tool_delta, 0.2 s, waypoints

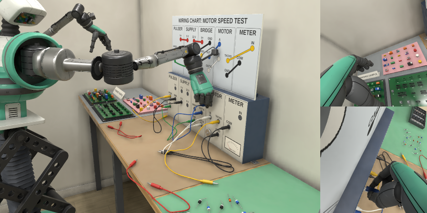R 181 331 1047, 9 92 39, 35 34 -87, 0, tips 14 37 124, 16 57 126, 6 44 66, -10 42 59, -22 41 53. L -322 156 1489, 1 100 0, -70 0 -71, 96, tips 15 12 123, 21 -106 124, 4 -106 125, -13 -107 122, -28 -104 102. Base. Camera 510, 0 31 95, 100 1 0

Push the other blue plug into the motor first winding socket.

R506499504500500500500t506528487i506471486m500500497r500500499l500501498 L500499501500500500500 B500500500
